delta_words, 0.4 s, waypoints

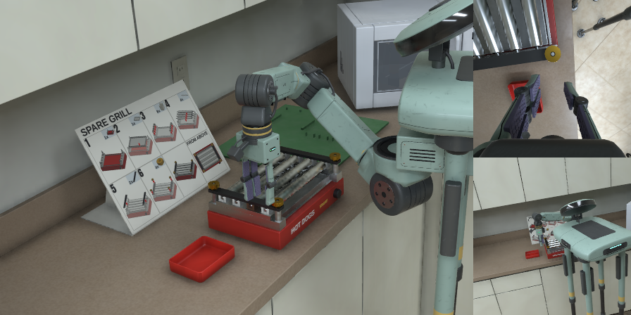R 2 727 1368, 0 100 0, 72 0 -70, 40. Base. Camera 894, -3 42 91, 100 7 0

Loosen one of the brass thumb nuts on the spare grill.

R right 20 away 19 cw 53 B500500500
